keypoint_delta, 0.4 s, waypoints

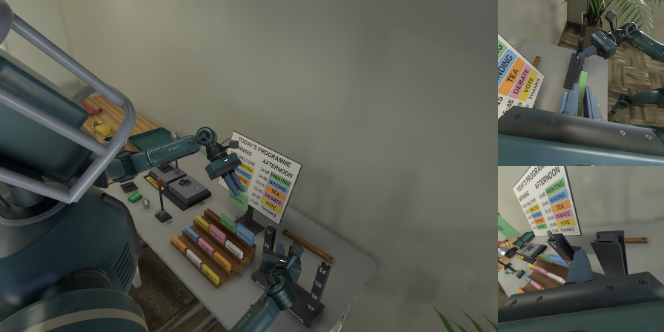R 142 698 631, 11 29 95, 96 20 -17, 0. L 2 581 758, 55 65 -53, -70 0 -72, 11. Base. Camera 897, 3 54 84, 100 -6 0

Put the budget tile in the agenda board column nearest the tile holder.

R500500500495499500504500499 L610488378508500507493500491 B500500500
